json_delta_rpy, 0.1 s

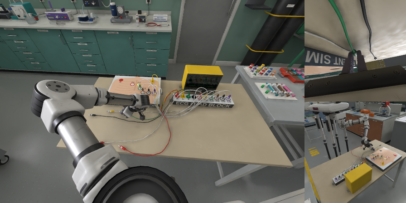R 763 58 844, 41 55 -72, -82 57 -3, 11. Base. Camera 248 -18 1469, 66 -15 -74, -22 -98 0

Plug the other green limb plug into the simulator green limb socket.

{"arm": {"position": {"x": 1.3, "y": -0.9, "z": 18.0}, "rotation": {"roll": -3.4, "pitch": 2.3, "yaw": 3.3}, "grip": 0.00}}
